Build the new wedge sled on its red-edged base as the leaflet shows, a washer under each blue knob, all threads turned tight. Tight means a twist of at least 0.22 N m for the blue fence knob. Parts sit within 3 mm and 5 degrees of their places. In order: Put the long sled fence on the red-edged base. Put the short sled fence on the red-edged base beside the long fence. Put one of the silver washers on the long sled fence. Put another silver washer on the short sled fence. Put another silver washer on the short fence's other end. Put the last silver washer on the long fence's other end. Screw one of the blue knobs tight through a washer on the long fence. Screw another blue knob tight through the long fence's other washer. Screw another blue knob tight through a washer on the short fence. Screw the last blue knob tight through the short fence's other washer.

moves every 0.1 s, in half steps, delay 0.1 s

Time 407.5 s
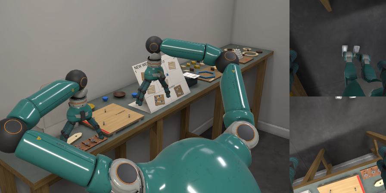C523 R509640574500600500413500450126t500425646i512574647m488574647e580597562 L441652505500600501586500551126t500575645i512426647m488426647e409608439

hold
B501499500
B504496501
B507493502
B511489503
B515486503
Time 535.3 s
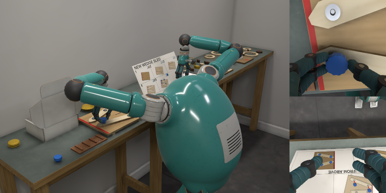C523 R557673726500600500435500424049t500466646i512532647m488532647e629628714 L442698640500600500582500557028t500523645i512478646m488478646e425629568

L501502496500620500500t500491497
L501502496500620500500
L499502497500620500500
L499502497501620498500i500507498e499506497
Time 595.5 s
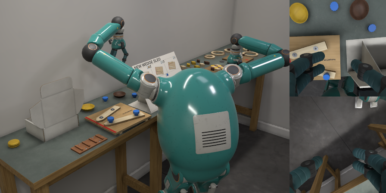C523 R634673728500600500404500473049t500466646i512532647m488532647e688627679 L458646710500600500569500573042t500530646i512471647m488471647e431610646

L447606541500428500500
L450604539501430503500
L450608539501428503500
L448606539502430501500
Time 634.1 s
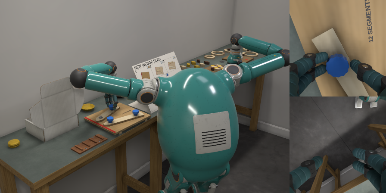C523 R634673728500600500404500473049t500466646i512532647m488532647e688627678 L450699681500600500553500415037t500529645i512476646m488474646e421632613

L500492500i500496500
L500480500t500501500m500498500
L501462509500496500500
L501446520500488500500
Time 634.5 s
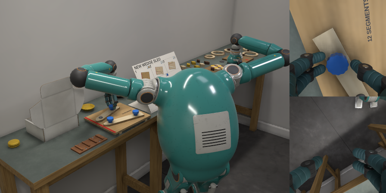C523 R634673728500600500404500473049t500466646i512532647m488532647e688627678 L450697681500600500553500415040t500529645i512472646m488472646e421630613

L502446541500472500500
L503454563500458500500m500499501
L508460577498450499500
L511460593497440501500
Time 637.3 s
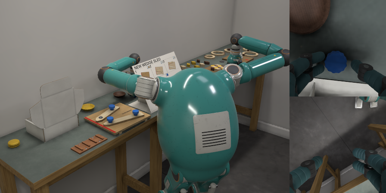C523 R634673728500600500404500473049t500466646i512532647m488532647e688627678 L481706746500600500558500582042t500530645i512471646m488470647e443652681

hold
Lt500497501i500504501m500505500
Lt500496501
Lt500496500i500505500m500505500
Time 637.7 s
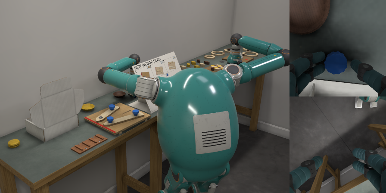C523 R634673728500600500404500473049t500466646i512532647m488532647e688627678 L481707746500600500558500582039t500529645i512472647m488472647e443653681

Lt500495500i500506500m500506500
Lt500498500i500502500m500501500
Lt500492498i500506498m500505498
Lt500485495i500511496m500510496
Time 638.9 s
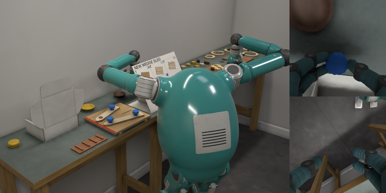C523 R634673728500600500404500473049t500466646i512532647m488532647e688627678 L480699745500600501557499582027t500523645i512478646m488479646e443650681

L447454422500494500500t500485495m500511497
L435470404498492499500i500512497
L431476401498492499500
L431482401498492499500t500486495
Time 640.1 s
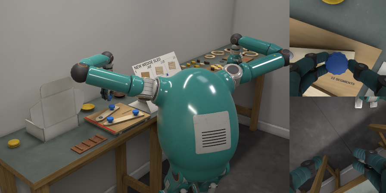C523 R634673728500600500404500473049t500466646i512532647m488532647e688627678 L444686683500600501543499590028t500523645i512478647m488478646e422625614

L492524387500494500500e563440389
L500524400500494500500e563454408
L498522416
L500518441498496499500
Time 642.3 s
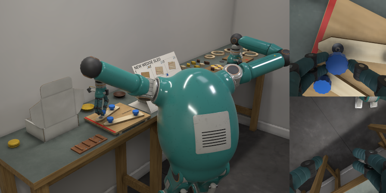C523 R634673728500600500404500473049t500466646i512532647m488532647e688627678 L438695655500600500537500593028t500523645i512478647m488478646e440609585

L488508504
hold
L499502502
hold
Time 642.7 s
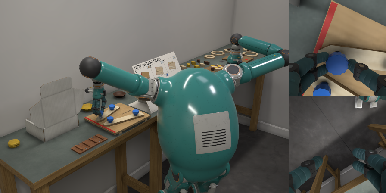C523 R634673728500600500404500473049t500466646i512532647m488532647e688627678 L436696656500600501537499593028t500523645i512478647m488478646e439610586

hold
hold
L501502498
hold
L501504498498500499500
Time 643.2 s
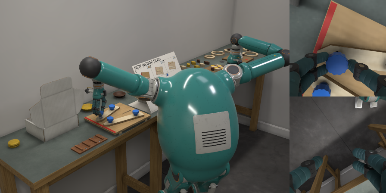C523 R634673728500600500404500473049t500466646i512532647m488532647e688627678 L436696656500600501537499593028t500523645i512478647m488478646e439610586

L500508500
L500510500
L500508500
L500500500t500487496i500511497
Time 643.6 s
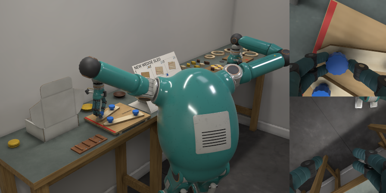C523 R634673728500600500404500473049t500466646i512532647m488532647e688627678 L436697656500600500537500593027t500523645i512478646m488479646e438610587

hold
hold
hold
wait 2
L500500500500512500500
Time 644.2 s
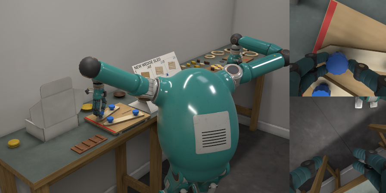C523 R634673728500600500404500473049t500466646i512532647m488532647e688627678 L436697656500600500537500593028t500523645i512478646m488479646e438610587

L500502500500544500500
L500502500500574500500
L501502498503588499500
L501502498501590498500
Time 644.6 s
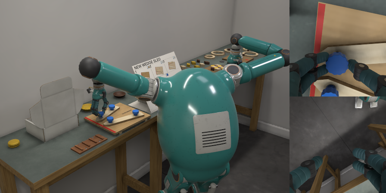C523 R634673728500600500404500473049t500466646i512532647m488532647e688627678 L436697656500600499563500578028t500523645i512478646m488479646e438610587

L500502500500590500500
L500502500500590500500
L501500498501588498500
L501502498501590498500
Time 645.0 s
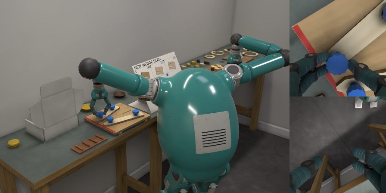C523 R634673728500600500404500473049t500466646i512532647m488532647e688627678 L436697655500600500598500522028t500523645i512478646m488479646e438611586

L501502498500590500500
L501502498500590500500
L500502500501590498500
L500502500501590498500
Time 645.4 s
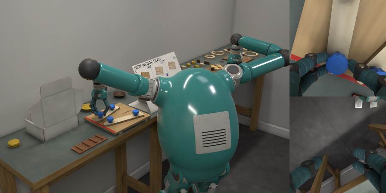C523 R634673728500600500404500473049t500466646i512532647m488532647e688627678 L436697655499600500590500456028t500523645i512478646m488479646e438612586

L501502498500590500500
L501502498500590500500
L500502500500588500500
L500502500500560500500
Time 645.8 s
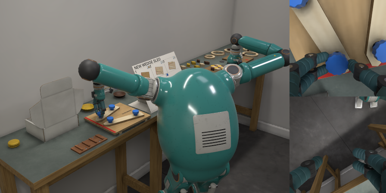C523 R634673728500600500404500473049t500466646i512532647m488532647e688627678 L436697655500600500543500410028t500523645i512478646m488478646e438612585

L501502498498526499500
hold
hold
L500498500
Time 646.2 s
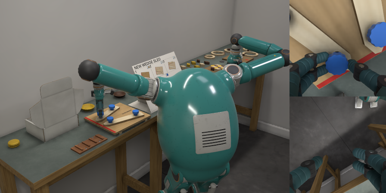C523 R634673728500600500404500473049t500466646i512532647m488532647e688627678 L436697655500600500517500401028t500523645i512478646m488478646e437613585

L500496500
L500496500
hold
L500496500
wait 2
Lt500493498i500506498m500504499
L499498497503498499500t500499500i500501500m500500501
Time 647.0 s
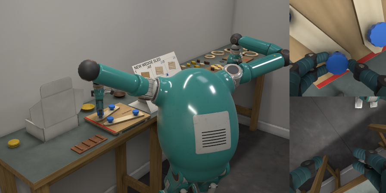C523 R634673728500600500404500473049t500466646i512532647m488532647e688627678 L436697655500600500518500402028t500523645i512478647m488479646e437613585

Lt500501500i500498500m500498500
L501498498500492500500t500503500i500497500m500497500
L500500500498454499500t500504499i500497499m500497499
L500500500498414499500t500503500i500498500e499498502
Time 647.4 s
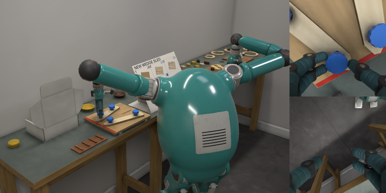C523 R634673728500600500404500473049t500466646i512532647m488532647e688627678 L436697655500600500525500403033t500526646i512475647m488476647e438612585

L502500501500394500500
L502500501499388502500i500499500
L502500501499388502500
L501500503500388500500e503494503
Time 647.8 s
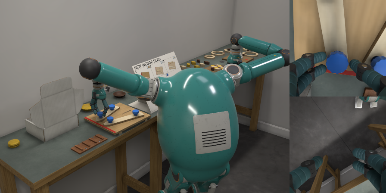C523 R634673728500600500404500473049t500466646i512532647m488532647e688627678 L436697655500600500586500449037t500528646i512473647m488474646e438611585

L499500502500386500500m500499501
L499500502500386500500
L500500500500388500500
L500500500500388500500t500496500i500504500m500504500e502492505
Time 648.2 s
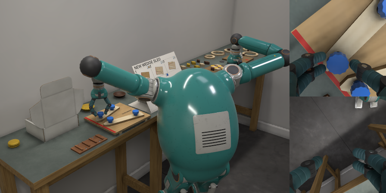C523 R634673728500600500404500473049t500466646i512532647m488532647e688627679 L436697655500600500596500530038t500528646i512473647m488473647e439609587

L500500500500388500500t500495500i500505500m500506500
L497500501499396502500i500505500
L498500499497432501500t500495498i500503499m500504499
L498500499500484500500t500490497i500506498m500506498
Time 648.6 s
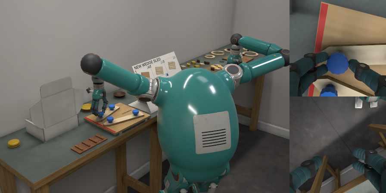C523 R634673728500600500404500473049t500466646i512532647m488532647e688627678 L436697655499600500548500588031t500525646i512477647m488477647e440606588

L500502500500544500500t500488496i500507498m500507497
L500500500500588500500t500488497i500507498m500507498e495514492
L500500500501608498500i500507498m500507498
L499500497501614498500
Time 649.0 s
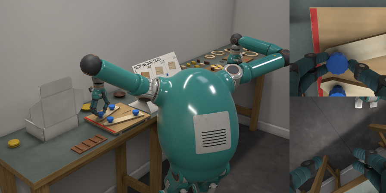C523 R634673728500600500404500473049t500466646i512532647m488532647e688627678 L436697655499600500578500563029t500524645i512478646m488478646e440607588

L499502497500614500500
L501502498500612500500t500490497
L499500497500612500500i500506499m500506499e495514492
L499500497501614498500t500491497
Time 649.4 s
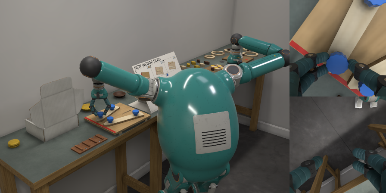C523 R634673728500600500404500473049t500466646i512532647m488532647e688627678 L436697655500600500599500485029t500524645i512478646m488479646e439609587

L499502497501614498500i500505499m500505499
L499502497500612500500t500492497
L499502497500612500500t500492498
L498502499500606500500t500494499i500504499m500504499e495512496
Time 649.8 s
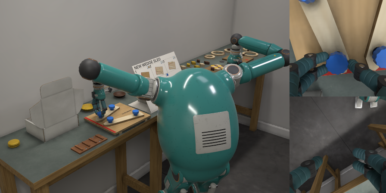C523 R634673728500600500404500473049t500466646i512532647m488532647e688627678 L436697655500600500554500416029t500524645i512477646m488478647e438611585

L498500499500568500500t500498500i500502500m500502500
Lt500501500i500499500m500499500
Lt500502500i500498500m500498500
Lt500504500i500497500m500497500
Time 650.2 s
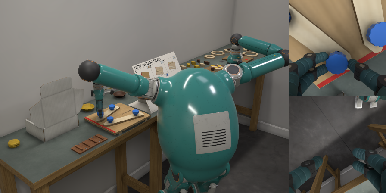C523 R634673728500600500404500473049t500466646i512532647m488532647e688627678 L436697655500600500517500401032t500525646i512476647m488476647e438613585

hold
hold
L500502500
Lm500498500
L500500500501498498500
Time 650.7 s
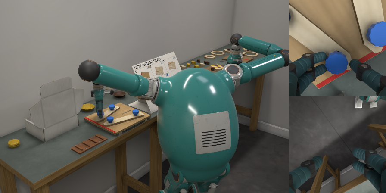C523 R634673728500600500404500473049t500466646i512532647m488532647e688627678 L436697655500600500517500402037t500528646i512473647m488474647e438613585

L500500500501490498500
L500500500500454500500
L502500501497414501500
L502500501498394499500
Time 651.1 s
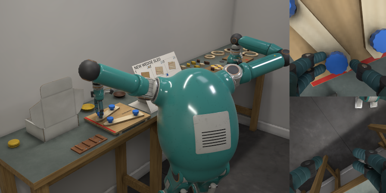C523 R634673728500600500404500473049t500466646i512532647m488532647e688627678 L436697655500600500540500409038t500528646i512473647m488473647e438612585

L502500501500390500500e502494501
L500500500499388502500
L502500501499386502500
L501500503500386500500
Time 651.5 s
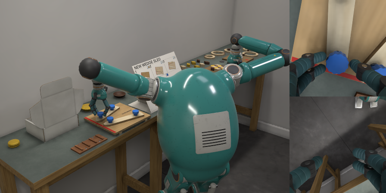C523 R634673728500600500404500473049t500466646i512532647m488532647e688627678 L436697655500600500595500468038t500528646i512473647m488473647e438610586

L499500502500388500500e503494503
L497500501500388500500
L500500500500388500500t500495500i500504500m500505500
L500500500500386500500t500496499i500503499m500504499
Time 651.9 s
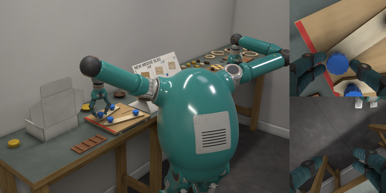C523 R634673728500600500404500473049t500466646i512532647m488532647e688627678 L436697655500600500587500549038t500528646i512474647m488473647e439609587

L500500500499396502500t500488497i500509498m500509498
L497500501499434502500t500481493i500514496m500514496e501498503
L498500499500484500500t500484494i500511497m500511497
L498500499500542500500t500484495i500511497m500511497
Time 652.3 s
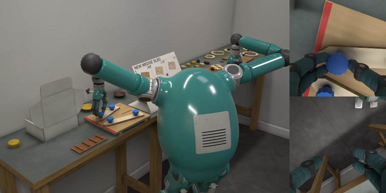C523 R634673728500600500404500473049t500466646i512532647m488532647e688627678 L436697655499600500545500589028t500523645i512478646m488479646e440606588

L499500497500588500500t500486495i500510497m500509497
L499500497501610498500t500487496
L501500498501616498500i500509498m500508498
L501500498500616500500t500488496m500507498e493514491
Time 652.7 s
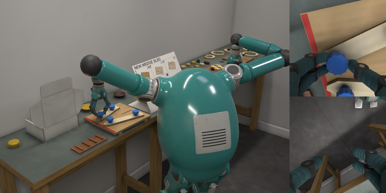C523 R634673728500600500404500473049t500466646i512532647m488532647e688627678 L436697655500600501589500546028t500524645i512478646m488479646e440608587

L501500498500614500500t500492498i500505499m500504499
L499502497500614500500
L499502497501612498500
L501500498501614498500e496514494
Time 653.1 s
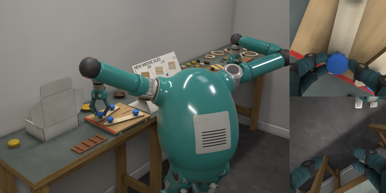C523 R634673728500600500404500473049t500466646i512532647m488532647e688627678 L436698655500600501593500464029t500524645i512478646m488478646e439610586

L499500497500612500500t500491497i500507498m500506498
L498502499500614500500
L498502499500606500500t500495498i500505499m500504499
L499500497500566500500t500498500i500502500m500501500
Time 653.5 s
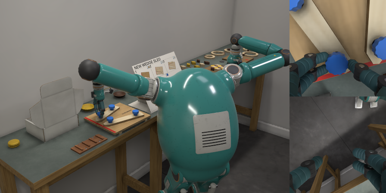C523 R634673728500600500404500473049t500466646i512532647m488532647e688627678 L436698655500600500536500407028t500523645i512478646m488478646e438612585

L501500498t500501500i500499500m500499500
Lt500502500i500498500m500498500
Lt500503500i500497500m500497500
Li500498500
hold
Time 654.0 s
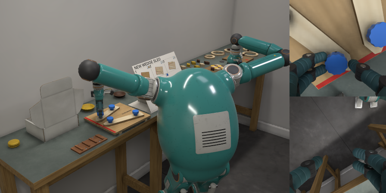C523 R634673728500600500404500473049t500466646i512532647m488532647e688627678 L436698655500600500518500402034t500526645i512474647m488475646e438612585

L500500500500492500500
L500500500500454500500e500502500
L499500502500412500500t500501500
L499500502500392500500
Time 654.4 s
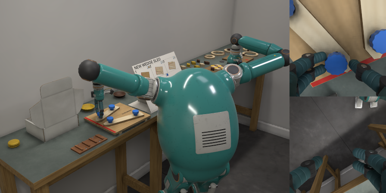C523 R634673728500600500404500473049t500466646i512532647m488532647e688627678 L436698655500600500540500408036t500527645i512474647m488474646e438612585

L500498500500388500500
L502498501500386500500m500499500e503494503
L501500503500386500500
L499500502498388499500
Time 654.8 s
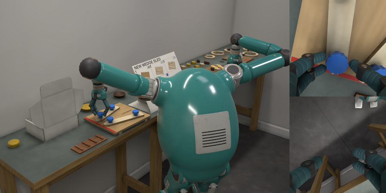C523 R634673728500600500404500473049t500466646i512532647m488532647e688627678 L436697655500600501595500468037t500528645i512474647m488474646e439610586

L500500500498388499500
L500500500499388502500i500499500e503492503
L499500502499388502500t500496500i500504500m500504500
L499500502500388500500t500495500i500505500
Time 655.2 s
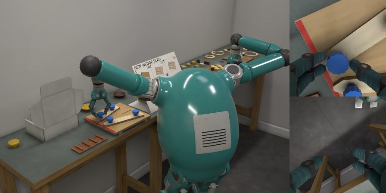C523 R634673728500600500404500473049t500466646i512532647m488532647e688627678 L436697655500600500587500549037t500528645i512473647m488473646e439608587

L499502502500396500500m500504500
L500500500500434500500t500498500i500501500m500501500
L498500499500484500500t500492497i500505498m500504498
L498500499500542500500t500487495i500509497m500509497
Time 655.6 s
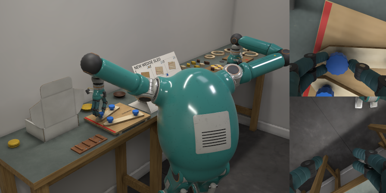C523 R634673728500600500404500473049t500466646i512532647m488532647e688627678 L436697655500600501545500589031t500525646i512477647m488477646e440606588

L501500498500588500500e496514492
L501500498500608500500t500486495i500510497m500509498
L501500498500612500500
L499500497500612500500t500491497i500507498m500506499
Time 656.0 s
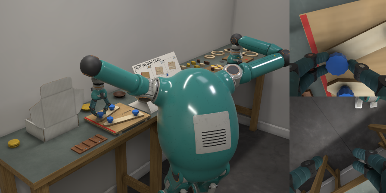C523 R634673728500600500404500473049t500466646i512532647m488532647e688627679 L436698655500600500589500546028t500523645i512478646m488478646e439608587

L499500497501614498500t500490497
L499500497501612498500t500489497i500508498m500507498e495514492
L499500497500614500500t500487496i500509498m500508498
L499500497500614500500
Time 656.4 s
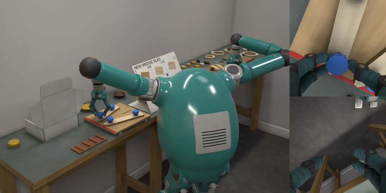C523 R634673728500600500404500473049t500466646i512532647m488532647e688627678 L436698655500600500594500465028t500524645i512478646m488478646e438610586

L499500497501612498500
L499500497501612498500t500488496
L499500497500606500500t500491497i500507498m500506498e496512494
L498500499500566500500t500497499i500502499m500502499
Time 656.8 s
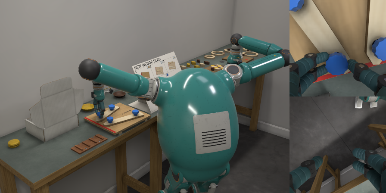C523 R634673728500600500404500473049t500466646i512532647m488532647e688627678 L436698655500600500537500407028t500523645i512478646m488478646e438612585

L498500499500524500500t500501500i500499500m500499500
Lt500502500i500498500m500498500
Lt500503500i500498500m500497500
Lm500498500
Li500499500m500499500
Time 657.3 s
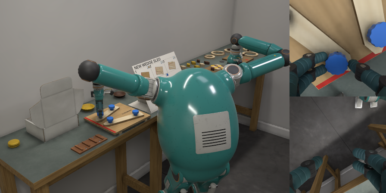C523 R634673728500600500404500473049t500466646i512532647m488532647e688627678 L436698655500600500518500402034t500526645i512475646m488475646e437613585

L500500500500492500500
L502500501500454500500
L502500501500412500500
L500500500500390500500
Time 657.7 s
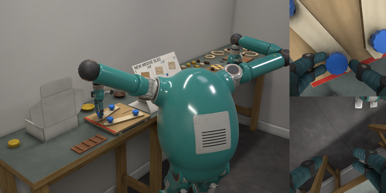C523 R634673728500600500404500473049t500466646i512532647m488532647e688627678 L436698655500600500540500408035t500527645i512474646m488475646e438612585

L500500500500386500500t500501500i500499500m500499500e504494501
L502500501500388500500
L502500501500388500500
L500500500500386500500
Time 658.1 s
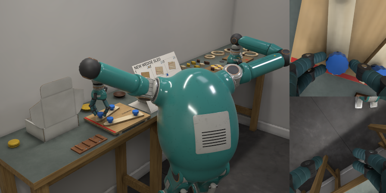C523 R634673728500600500404500473049t500466646i512532647m488532647e688627679 L436698655500600501595500468037t500528645i512474646m488474646e438611586

L499500502500388500500e501494504
L499500502500388500500
L499500502498388499500t500497500i500504500m500503500
L500500500498386499500t500496500i500505500
